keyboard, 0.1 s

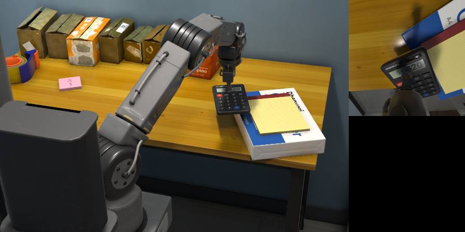R 143 896 1557, 2 100 7, 99 0 -17, 0. Base. Camera 1001, -1 54 84, 100 3 0

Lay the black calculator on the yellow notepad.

> d23 s3 q1
